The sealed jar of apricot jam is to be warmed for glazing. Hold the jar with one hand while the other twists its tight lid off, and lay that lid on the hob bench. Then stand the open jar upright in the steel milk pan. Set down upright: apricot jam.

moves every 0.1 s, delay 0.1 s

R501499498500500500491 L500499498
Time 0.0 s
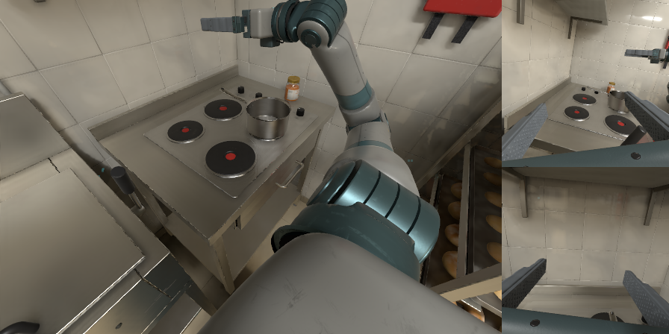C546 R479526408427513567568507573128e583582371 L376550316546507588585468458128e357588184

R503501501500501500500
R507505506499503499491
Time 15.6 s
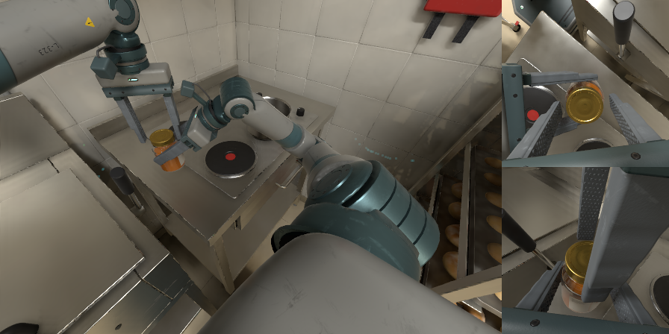C546 R435590354419559500500500600069e549607371 L439579354500600500402500482079e405525277

hold
hold
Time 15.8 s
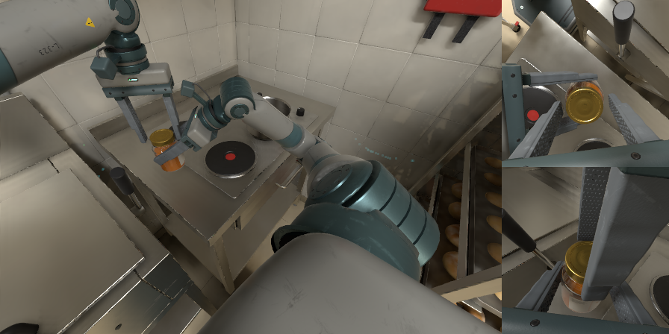C546 R435590353419559500500500600069e549607371 L439579354500600500401500483060e405525277

hold
hold
hold
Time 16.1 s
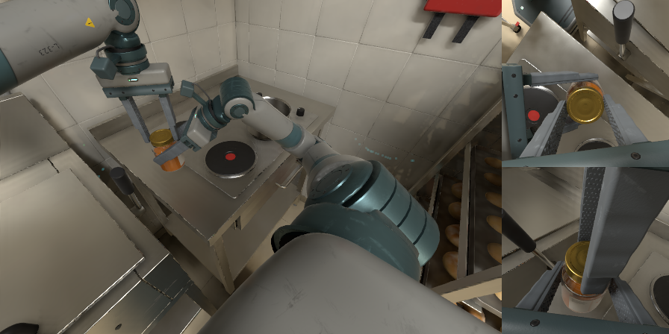C546 R435590353419559500500500600069e549607371 L439579354500600500401500483060e405525277

L500498498500493501500
L499498498500485501500
L500498498500473500500
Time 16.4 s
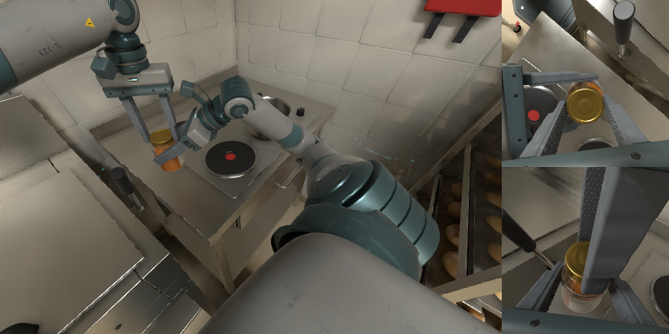C546 R435590353419559499499500600069e550607371 L439579353500600500402500481060e405525277

L499499499500460500500
L499498499500447500500
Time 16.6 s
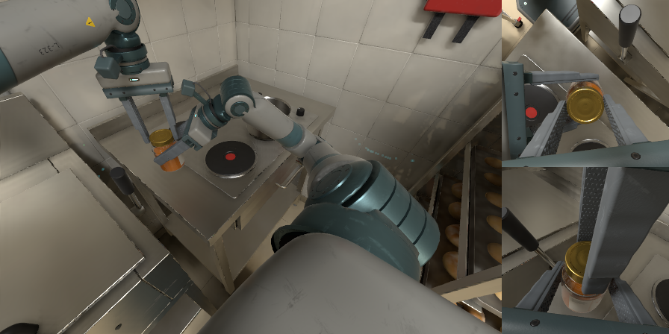C546 R435590353419559497496500600069e550606371 L439579353500600499405500468060e405524276

L499498498500438501500
L499498498500434501500
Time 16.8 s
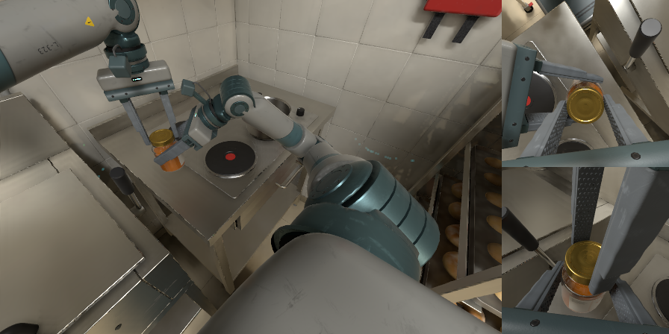C546 R435590353419559498498500600069e549607371 L439579354501600499420500440060e405523276

L500498498500435501500
L500498497499435501500
